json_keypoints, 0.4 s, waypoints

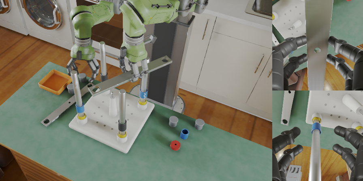R 603 -118 261, 22 5 -97, -24 97 -1, 57, tips 18 -37 146, 18 37 147, -18 36 146, -18 -37 146. L 612 114 390, -1 -1 -100, 50 86 -1, 32, tips 19 23 146, 18 -25 146, -18 -25 146, -18 23 146. Base. Camera 1264 419 1081, -62 -27 -74, -44 90 4
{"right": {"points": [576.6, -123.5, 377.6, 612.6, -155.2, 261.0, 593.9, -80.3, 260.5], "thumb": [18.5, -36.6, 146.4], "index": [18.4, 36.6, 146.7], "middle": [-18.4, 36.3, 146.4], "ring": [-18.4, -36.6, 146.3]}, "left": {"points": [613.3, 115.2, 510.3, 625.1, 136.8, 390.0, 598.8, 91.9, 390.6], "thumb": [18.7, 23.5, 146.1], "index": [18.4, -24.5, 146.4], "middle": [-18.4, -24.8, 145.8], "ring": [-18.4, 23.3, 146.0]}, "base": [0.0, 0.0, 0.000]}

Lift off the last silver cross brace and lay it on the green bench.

{"right": {"points": [494.4, -52.6, 423.3, 547.8, -70.4, 310.5, 513.6, -0.7, 310.0], "thumb": [18.5, -36.8, 146.4], "index": [18.4, 36.9, 146.7], "middle": [-18.4, 36.7, 146.4], "ring": [-18.4, -36.9, 146.3]}, "left": {"points": [621.8, 208.4, 436.2, 626.2, 226.6, 316.2, 616.0, 190.7, 316.2], "thumb": [18.7, 5.9, 140.1], "index": [18.4, 2.4, 135.8], "middle": [-18.4, 0.8, 136.4], "ring": [-18.4, -2.5, 135.6]}, "base": [-0.1, 0.0, 0.000]}
